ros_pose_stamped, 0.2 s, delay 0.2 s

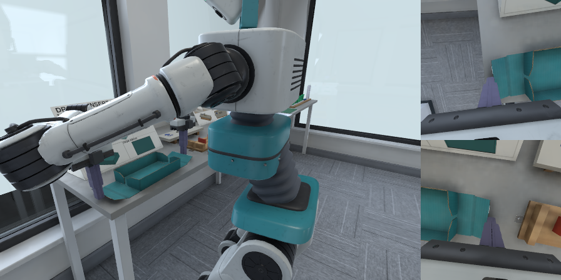R 427 -199 23, 0 4 -100, -7 -100 -4, 0. L 455 230 23, -1 -5 -100, -6 -100 5, 0. Base. Camera -146 607 415, 44 -84 -32, -88 -47 0
right_pose: {position: {x: 0.4267, y: -0.1990, z: 0.0235}, orientation: {x: -0.999, y: 0.034, z: 0.000, w: 0.021}}
right_gripper: {position: 0.0000}
left_pose: {position: {x: 0.4550, y: 0.2302, z: 0.0232}, orientation: {x: 0.999, y: -0.032, z: -0.002, w: 0.024}}
left_gripper: {position: 0.0000}
base: {forward: 0.0000, left: 0.0000, turn_left: 0.000}

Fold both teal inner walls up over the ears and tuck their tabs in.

right_pose: {position: {x: 0.4270, y: -0.1869, z: 0.0419}, orientation: {x: -0.996, y: 0.034, z: -0.005, w: 0.082}}
right_gripper: {position: 0.0050}
left_pose: {position: {x: 0.4541, y: 0.2174, z: 0.0416}, orientation: {x: 0.996, y: -0.033, z: -0.004, w: 0.085}}
